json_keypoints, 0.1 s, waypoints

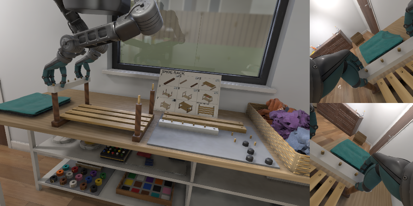R 34 -78 207, -1 -2 -100, 2 -100 2, 31, tips 14 19 125, 21 65 125, 4 65 125, -12 65 122. L 246 -70 208, -2 -1 -100, -2 100 -1, 31, tips 15 -23 125, 21 -68 125, 5 -69 125, -12 -69 121. Base. Camera 979 570 426, -93 -19 -31, -23 97 8
{"right": {"points": [34.7, -76.4, 327.2, 33.3, -53.1, 206.8, 34.5, -103.7, 207.6], "thumb": [14.5, 19.5, 124.5], "index": [20.6, 64.8, 125.4], "middle": [4.0, 65.5, 125.0], "ring": [-12.4, 65.3, 121.6]}, "left": {"points": [247.7, -69.2, 328.5, 245.4, -44.9, 208.2, 246.3, -95.7, 208.7], "thumb": [15.2, -22.8, 124.5], "index": [21.0, -68.3, 125.2], "middle": [4.5, -68.8, 124.9], "ring": [-12.0, -68.7, 121.3]}, "base": [0.0, 0.0, 0.000]}

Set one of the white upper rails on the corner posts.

{"right": {"points": [34.9, -76.0, 326.1, 32.9, -50.9, 205.6, 34.9, -105.8, 206.7], "thumb": [14.5, 16.5, 124.6], "index": [20.7, 68.1, 125.5], "middle": [4.3, 68.7, 125.1], "ring": [-12.5, 68.5, 121.6]}, "left": {"points": [247.5, -69.1, 328.8, 245.0, -42.6, 208.6, 245.9, -97.8, 209.1], "thumb": [15.3, -19.7, 124.7], "index": [21.0, -71.5, 125.2], "middle": [4.5, -71.9, 125.0], "ring": [-12.1, -71.8, 121.3]}, "base": [0.0, -0.2, 0.000]}
